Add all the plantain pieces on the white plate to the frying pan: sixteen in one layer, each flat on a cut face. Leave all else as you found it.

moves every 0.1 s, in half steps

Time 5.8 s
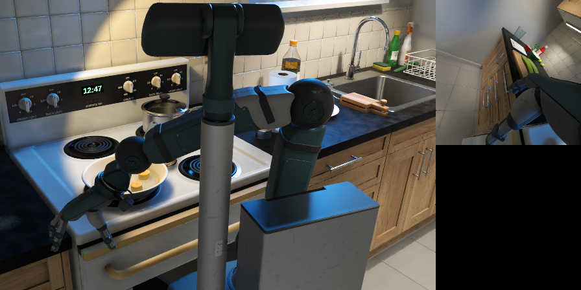C526 R435660449500600499400500496096t515488623i521606624m504606625e547580459

hold
R500496500
R500486500e500486500
R500470500e500468500
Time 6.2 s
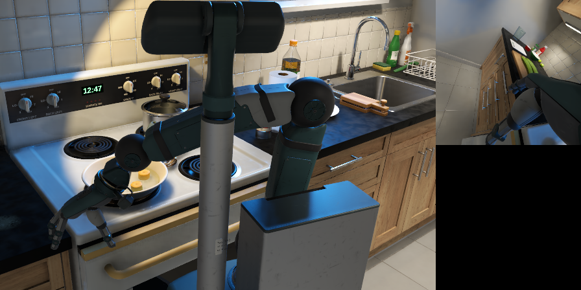C526 R435658449500600499400500496096t515488623i521606624m504606625e547579459

R500458500e500456500
R500448500e502456500
R500446500e504458501
R502452500e502458500
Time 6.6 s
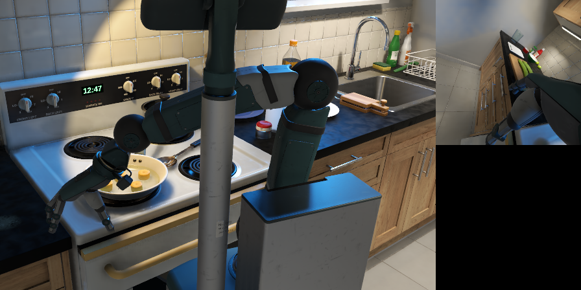C526 R435647449500600499400500496096t515488623i521606624m504606625e548570460

R500458500e500458500
R500458500e500458500
R500460500e500458500
R500460500e500458500
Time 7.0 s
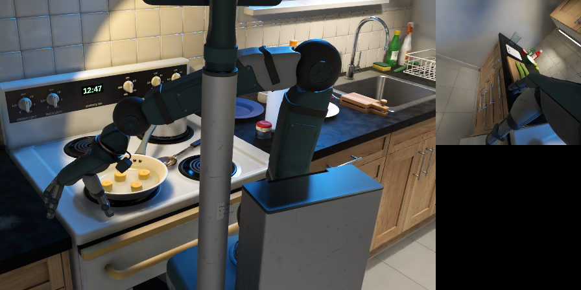C526 R435638449500600499400500496096t515488623i521606624m504606625e548561460

R500460500e500458500
R500458500e500458500
R500458500e500458500
R500464500e498458500
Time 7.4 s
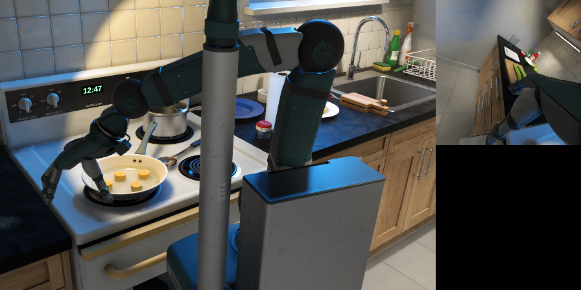C526 R435629449500600499400500496096t515488623i521606624m504606625e548552460

R500476500e496462499
Re496478499
hold
hold
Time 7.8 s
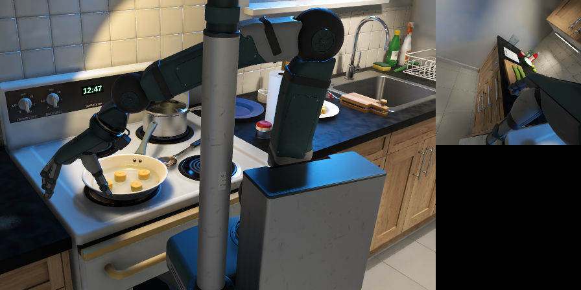C526 R435628449500600499400500496096t515488623i521606624m504606625e547547459

hold
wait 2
Ri499500500m500491500
Ri497500500m500470494
Ri495500500m501448474
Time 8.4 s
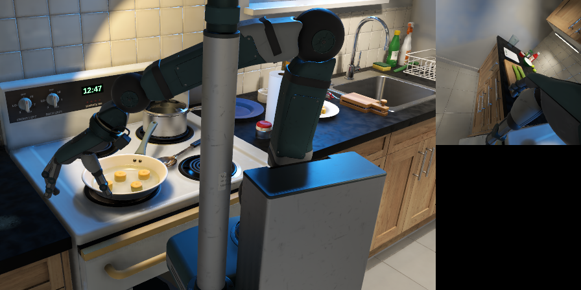C526 R435627449500600499400500496092t515488623i519606624m504584622e547547459

Ri495500500m502450454
Rm502471458
Rm501490475
hold
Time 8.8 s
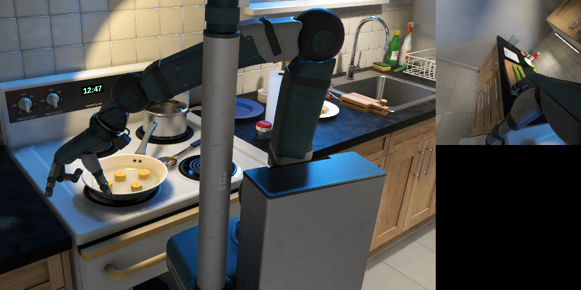C526 R435627449500600499400500496072t515488623i515605624m506544576e547547459

hold
R495496511500504500500t500503501i500494501m500500499
R490492525500508500500t500511502i500483502
R484488546500512500500t500511501i500484501
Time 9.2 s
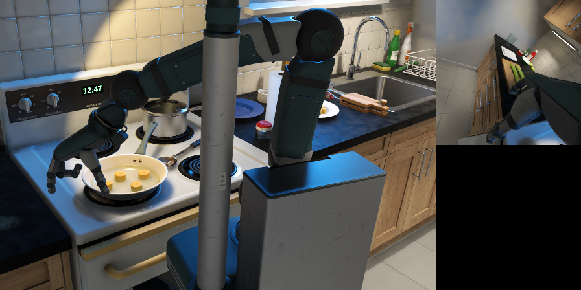C526 R433626453500600499400500499059t515495625i515593626m506543574e547547459

R480484563500518500500t500513500i500487500
R475476585500524500500t500510500i500489500
R475472601502526500500t500511500i500495500
R480472610502528500500t500512500i500495500
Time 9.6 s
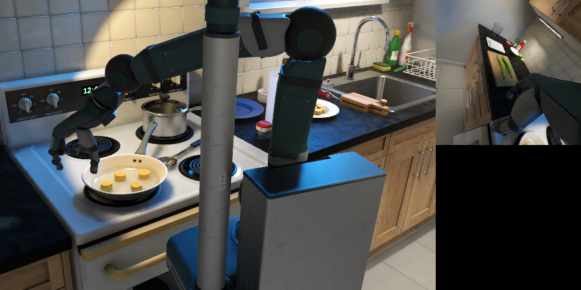C526 R428621470500600499401500516039t515508625i515582625m506543574e542546457

R485472615502528500500t500501500
R494474618502528500500t500503500i500492500m500500497
R500474619502528500500t500502500i500498500m501500500
R508474621502528500500m500500501
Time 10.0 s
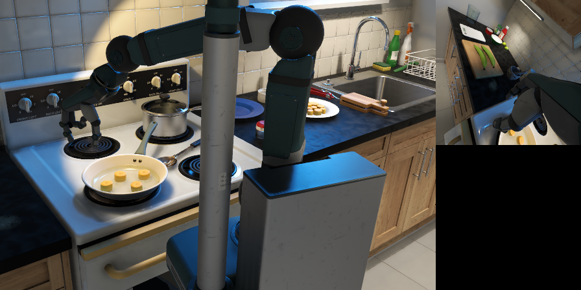C526 R427616493500600499407500536032t515513625i515577625m507543573e537546456

R512474620502528500500t500499500i500501500
R521474619502528500500t500503500i500496500m500500499
R527474617502526498500t500502500i500501500m500501500
R534476614502526498500m500500501
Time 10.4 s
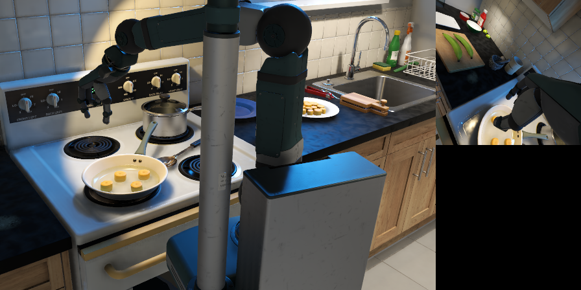C526 R430611517500600499416500554031t515515625i515577625m506544574e532546458

R540478613502526500500m500500501
R547478611502526500500i500501500
R552478608500526498500
R554480600500524498500
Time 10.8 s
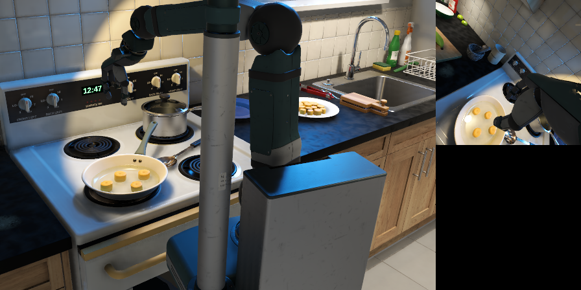C526 R439606538500600499427501569031t515515625i515578625m506544575e528546461

R552482587502522500500
R546484570502518500500
R539488554502514500500
R529494537500508498500
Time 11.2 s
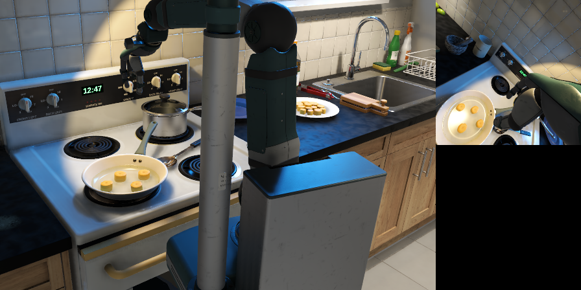C526 R447603551499600500436500577031t515515625i515578625m506544575e526546464

R520496523500504498500
R511498513
hold
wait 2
E508496
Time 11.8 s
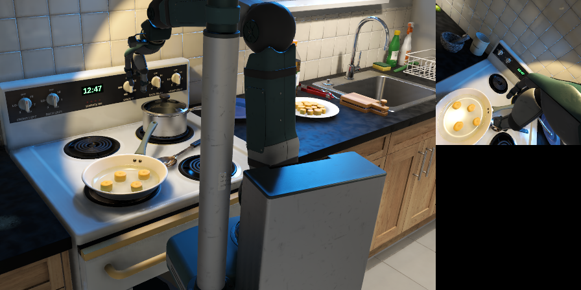C526 R449603553500600500437500578031t515515625i515578625m506544575e526546465

E531485
E560472
E580462
E579463
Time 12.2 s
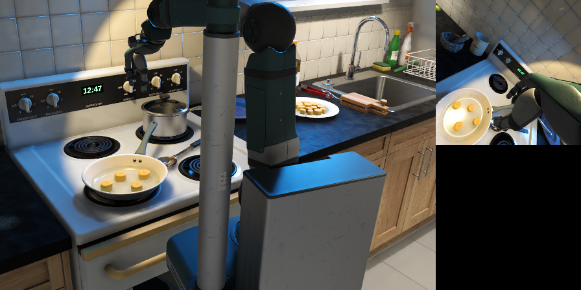C526 R449603553500600500437500578031t515515625i515578625m506544575e526546465

E556473
hold
hold
hold
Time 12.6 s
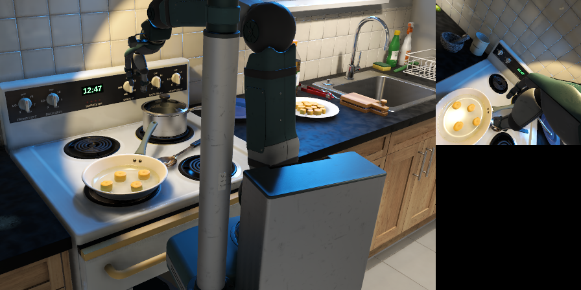C526 R449603553500600500437500578031t515515625i515578625m506544575e526546465

hold
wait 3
B500500497
B500500490
B500500482
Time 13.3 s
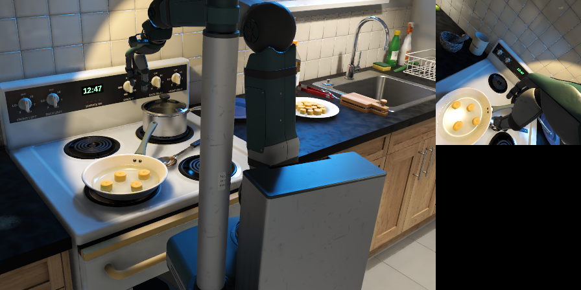C526 R450603554500600500438500578031t515515625i515578625m506544575e526546465

B500500474
B500500467
R502500501 B500500459
B500500453
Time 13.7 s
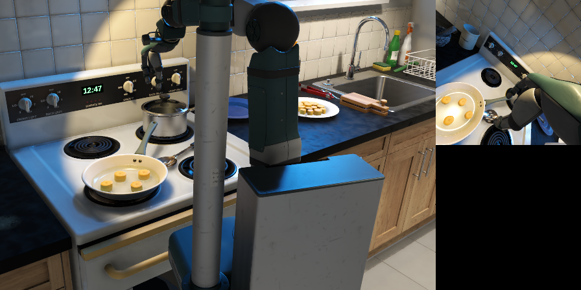C526 R461603562500600500445500584031t515515625i515578625m506544575e528546466

B500500447
B500500441
R502498501 B500500435
R502498501500502500500 B500500430
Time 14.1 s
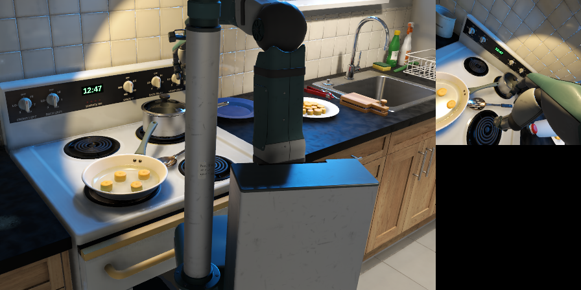C526 R482603573501600500460500592031t515515625i515578625m506544575e532546467

R502500501 B500500426
B500500422
B500500419
B500500417
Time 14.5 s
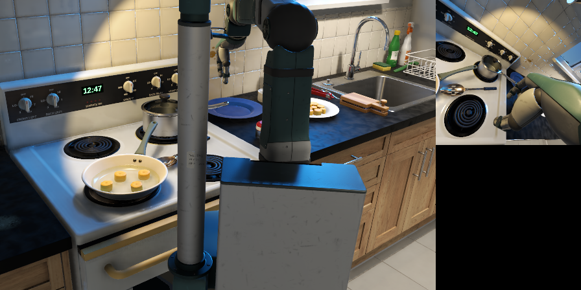C526 R513603582500600500483500599031t515515625i515578625m506544575e537546467

B500500415
B500500415
B500500414
R502500500 B500500414
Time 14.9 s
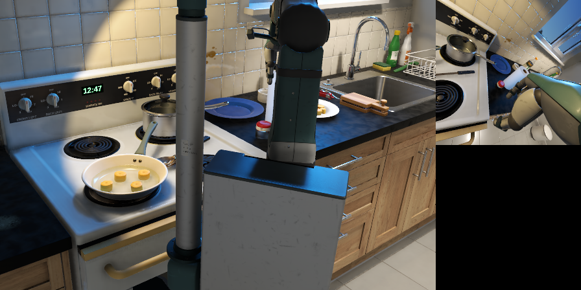C526 R548603584500600500508500600031t515515625i515578625m506544575e542546467

B500500415
B500500417
B500500419
B500500423
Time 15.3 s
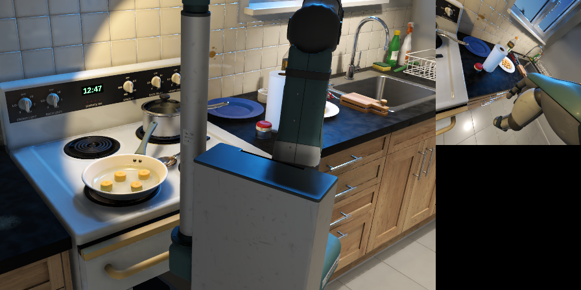C526 R582603577500600500532500595031t515515625i515578625m506544575e547546465

B500500427
B500500432
B500500437
B500500442
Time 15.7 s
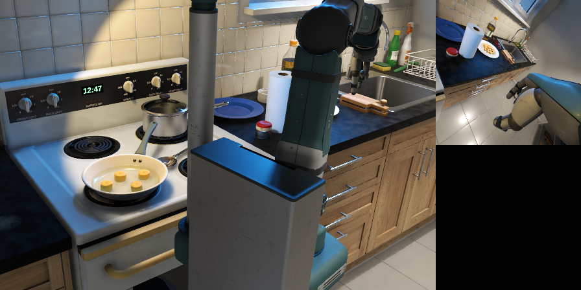C526 R607603565500600500551500586031t515515625i515578625m506544575e551546462

R500500500 B500500449
R498500501 B500500455
B500500462
B500500469
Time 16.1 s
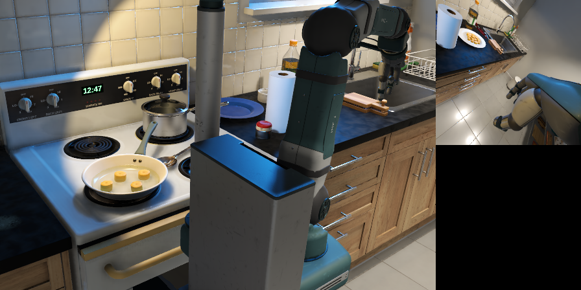C526 R623603554500600500562500578031t515515625i515578625m506544575e553546460

B500500476
R500498500500500500500 B500500484
R499498501 B500500492
B503500498
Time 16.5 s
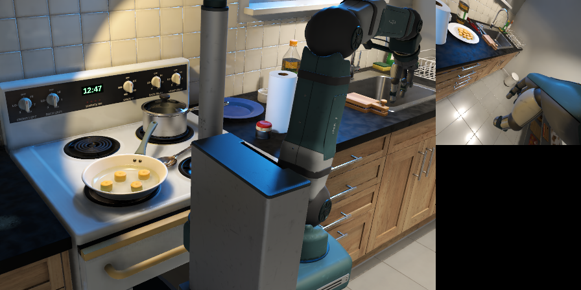C526 R629603550500600500566500575031t515515625i515578625m506544575e554546459

B510500500
B520500501
B530500501
B539500500
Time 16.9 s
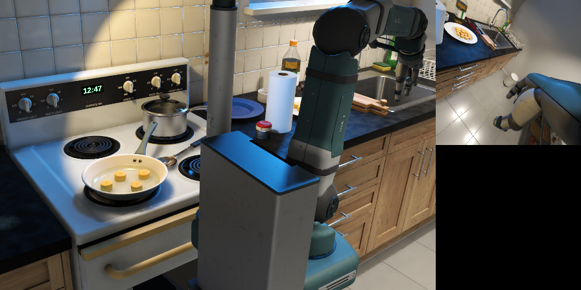C526 R634602554500600500566500575031t515515625i515578625m506544575e561546463

R501502501 B547500500
B554500500
B560500500
B565500500
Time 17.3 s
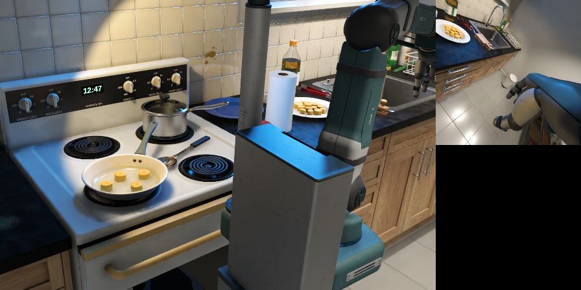C526 R653603566500600500566500575031t515515625i515578625m506544575e579546475

B569500500
B571500500
B570500500
B569500500
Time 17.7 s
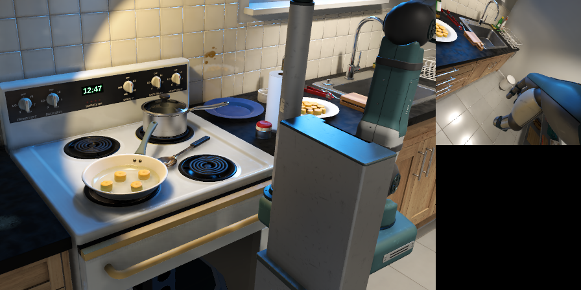C526 R678603582500600500566500575031t515515625i515578625m506544575e604546492

B567500500
B563500500
B557500500
B550500500
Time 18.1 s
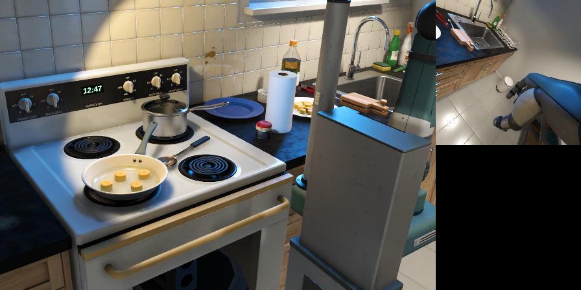C526 R701603597499600500566501575031t515515625i515578625m506544575e626546506

B542500500
B534500500
B525500500
B515500500
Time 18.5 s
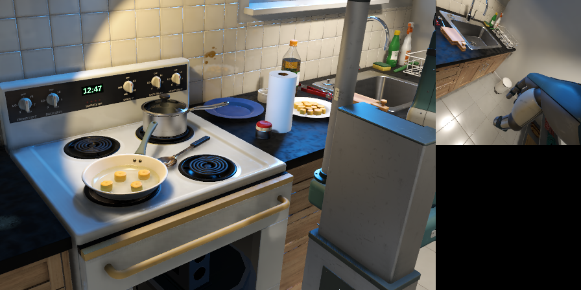C526 R713603606499600500566501575031t515515625i515578625m506544575e639546515

B506500501
B501500505
B501500511
B503500519
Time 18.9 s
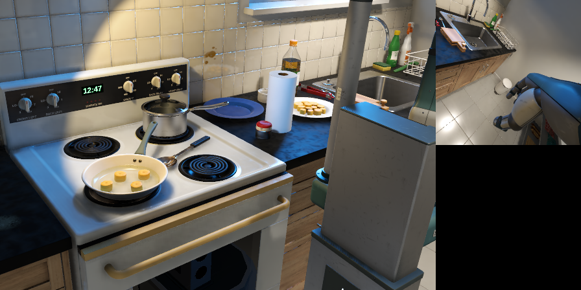C526 R713603608500600500565500576031t515515625i515578625m506544575e640546516

B506500526
B507500533
R499500501 B508500539
B509500545
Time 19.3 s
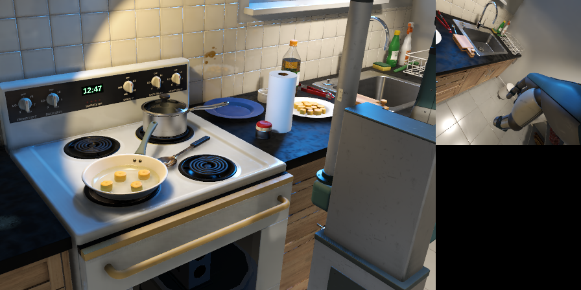C526 R705603617500600500558500582031t515515625i515578625m506544575e641546519

B511501551
B512501557
B513501562
R498500501502498499500 B514501567
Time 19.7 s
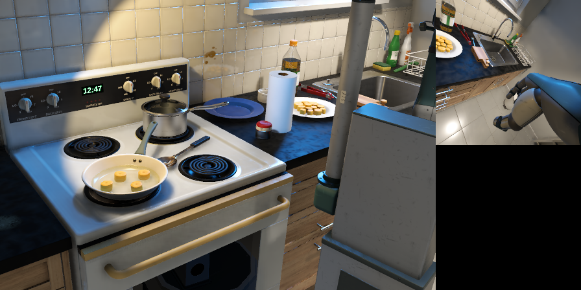C526 R689603632500600500544500590031t515515625i515578625m506544575e642546525

B515501572
R500500500500500500500 B516501575
B517501579
B517501582
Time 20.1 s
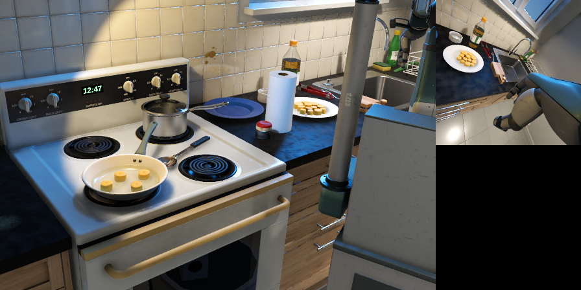C526 R664603648500600500522500597031t515515625i515578625m506544575e641546533

R498500501 B517502584
B518502585
B518502586
B518502585
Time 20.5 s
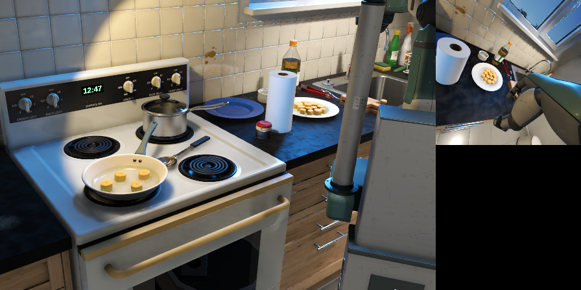C526 R631603659500600500497500600031t515515625i515578625m506544575e638546541

B518502586
B518502584
B518502583
B517502582
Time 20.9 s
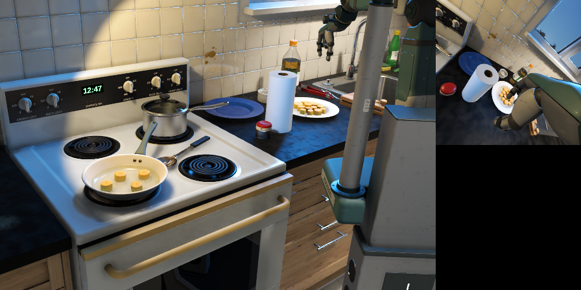C526 R597603661500600500472500596031t515515625i515578625m506544575e634546549

B516502579
B516502576
B515501573
B514501567
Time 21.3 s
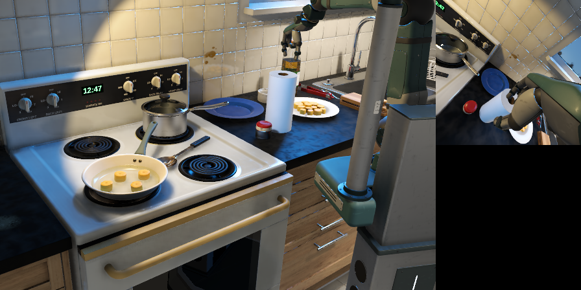C526 R567603655500600500451500587031t515515625i515578625m506544575e628546555

B513501564
B513501560
R500500500 B511501554
R502500501 B510501548
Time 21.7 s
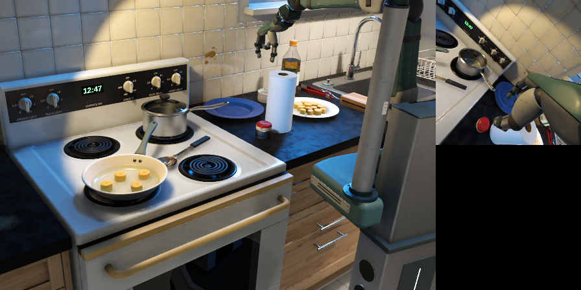C526 R545603647500600500436500577031t515515625i515578625m506544575e622546558

B508501542
B507501535
B506501529
B505501522
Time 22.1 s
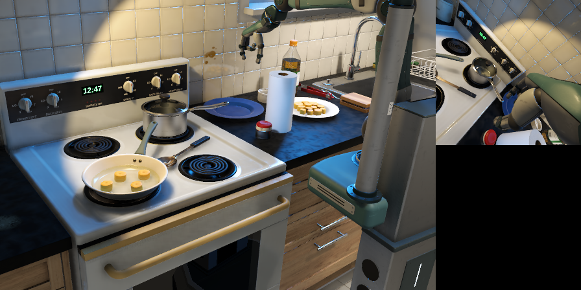C526 R532603639500600500428500570031t515515625i515578625m506544575e619546560

B503501515
R501500501 B501501508
hold
hold
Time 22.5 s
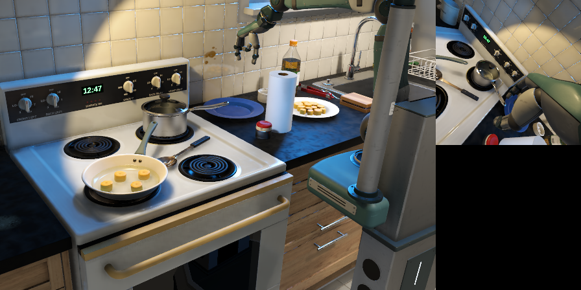C526 R529603637500600500427500568031t515515625i515578625m506544575e618546560

hold
R509500508500502500500 B500500500
R520500516500506500500
R536502526500510500500
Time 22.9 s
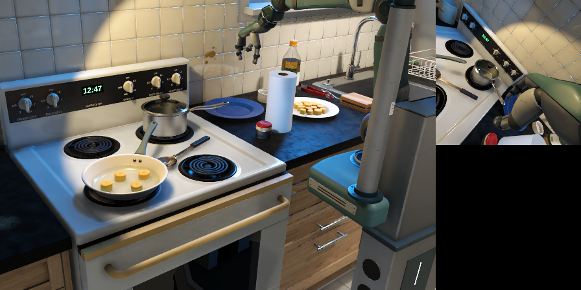C526 R531603639500600500428500569031t515515625i515578625m506544575e618546560

R552504535500514500500
R570506549500520500500
R583508555500522500500
R590512559500524500500
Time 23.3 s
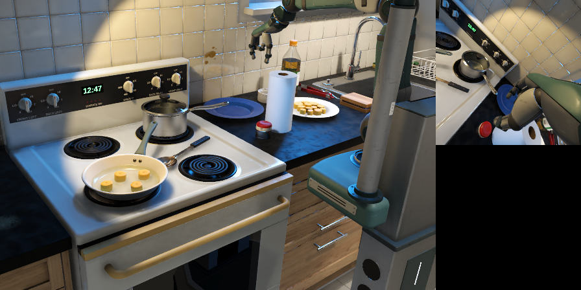C526 R544604648500600500438500578031t515515625i515578625m506544575e621546559

R594512560500526500500
R596512562501526499500
R597512563501526499500
R598512562501526499500
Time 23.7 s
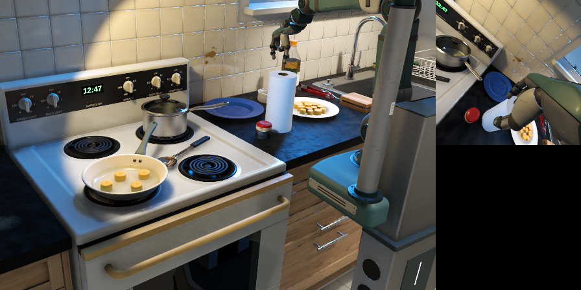C526 R563607660499600500453500588031t515515625i515578625m506544575e622546559

R598514559501524499500
R597516560500524497500
R597520563499524499500
R594526563500524500500
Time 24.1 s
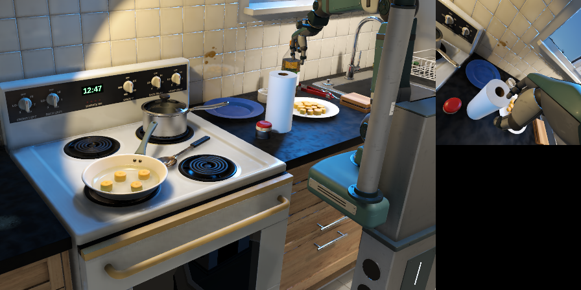C526 R582610672500600499470501595031t515515625i515578625m506544575e621546562

R590532565501522499500
R584540565501520499500
R577552567501518499500
R570558568501516499500
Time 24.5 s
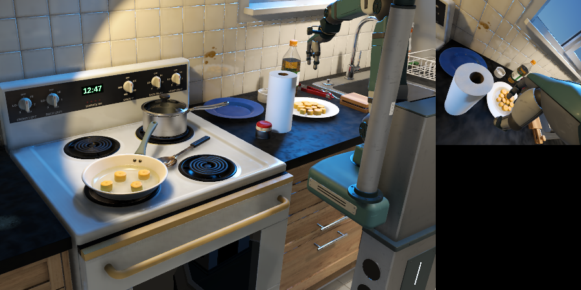C526 R598618685500600500484500599031t515515625i515578625m506544575e621547572

R566562570501514499500
R562566569501512499500
R559570566501512499500
R557570565500512500500
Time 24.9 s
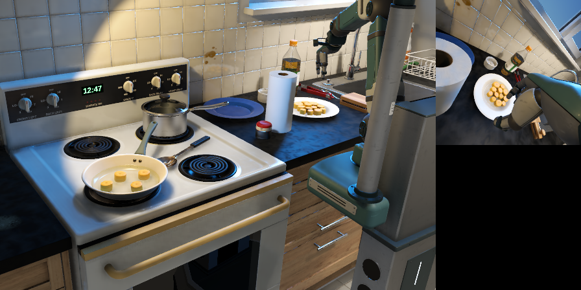C526 R611632699500600499494501600031t515515625i515578625m506544575e621552587

R556568563500512500500
R552564559503510500500
R547556552503508500500
R538542541501506499500
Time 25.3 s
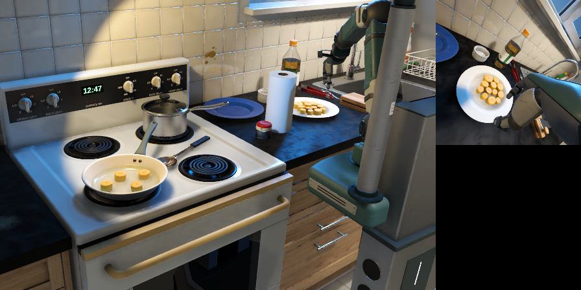C526 R621645711500600500501500600031t515515625i515578625m506544575e624559601

R532532533501504499500
R523520522501504499500
R516510512
R509502505
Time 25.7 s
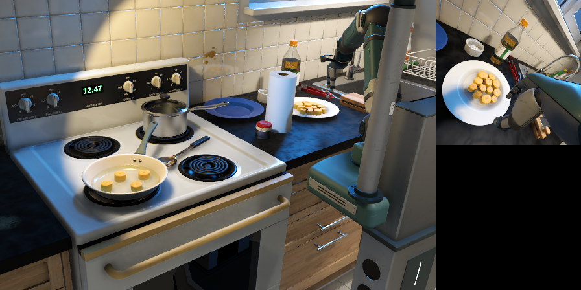C526 R626650716500600500504500600031t515515625i515578625m506544575e625563607

hold
hold
hold
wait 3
R502502504500504503500t500503500i500498500
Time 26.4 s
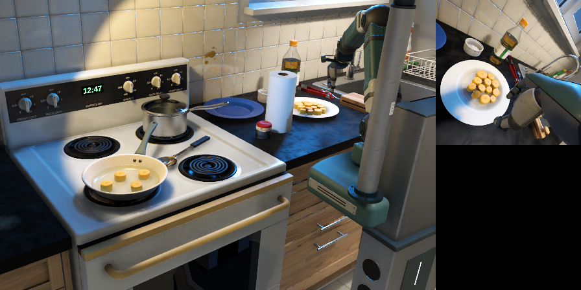C526 R627650717500600500504500600031t515515625i515578625m506544575e626563607

R503504511502508504500t500507499i500494499m500500497
R508508521503512508500t500502500i500498500m500500499
R512510528503516511500t500506499i500494499m500500498
R515512536505522515500t500499500i500501500m500500501
